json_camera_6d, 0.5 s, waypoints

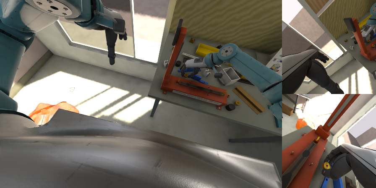R 268 -114 631, -2 44 90, -89 -42 19, 18, tips 14 27 124, 24 60 125, 6 59 125. L -77 -155 355, 0 43 90, -24 88 -42, 96, tips 15 12 123, 21 -106 124, 4 -106 125. Base. Camera 1360, 0 -43 -90
{"right": {"position": [0.268, -0.114, 0.631], "rotation": [-0.461, 0.793, -0.398, -0.887, -0.422, 0.185], "gripper": 0.018, "thumb": [0.014, 0.027, 0.124], "index": [0.024, 0.060, 0.125], "middle": [0.006, 0.059, 0.125]}, "left": {"position": [-0.077, -0.155, 0.355], "rotation": [0.972, 0.212, -0.102, -0.235, 0.877, -0.420], "gripper": 0.096, "thumb": [0.015, 0.012, 0.123], "index": [0.021, -0.106, 0.124], "middle": [0.004, -0.106, 0.125]}, "base": [0.000, 0.000, 0.000]}

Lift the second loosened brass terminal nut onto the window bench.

{"right": {"position": [0.270, -0.105, 0.656], "rotation": [-0.544, 0.753, -0.370, -0.839, -0.499, 0.217], "gripper": 0.003, "thumb": [0.015, 0.032, 0.123], "index": [0.023, 0.056, 0.124], "middle": [0.006, 0.056, 0.124]}, "left": {"position": [-0.077, -0.155, 0.355], "rotation": [0.972, 0.212, -0.102, -0.235, 0.877, -0.420], "gripper": 0.096, "thumb": [0.015, 0.012, 0.123], "index": [0.021, -0.106, 0.124], "middle": [0.004, -0.106, 0.125]}, "base": [0.000, 0.000, 0.000]}
